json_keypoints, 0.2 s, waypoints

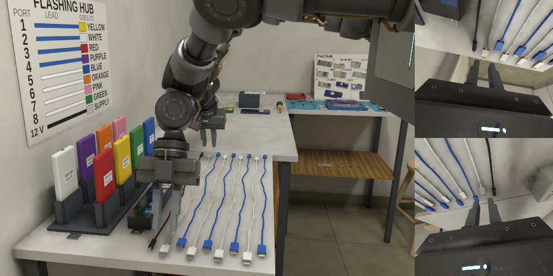R 539 -345 56, -2 -42 -91, 100 -5 0, 19. L 563 183 56, 2 42 -91, -100 5 0, 21. Base. Camera 416 777 394, 11 -95 -28, -99 -11 0
{"right": {"points": [542.3, -294.2, 164.3, 519.8, -344.0, 55.7, 559.0, -346.0, 55.6]}, "left": {"points": [561.0, 132.8, 164.3, 542.8, 184.4, 55.6, 583.9, 182.3, 55.5]}, "base": [0.0, 0.0, 0.000]}

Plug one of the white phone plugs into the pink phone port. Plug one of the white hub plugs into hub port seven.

{"right": {"points": [542.1, -294.3, 157.0, 520.0, -344.3, 48.4, 559.2, -345.9, 48.3]}, "left": {"points": [561.6, 132.8, 157.5, 543.5, 184.4, 48.7, 584.6, 182.3, 48.6]}}
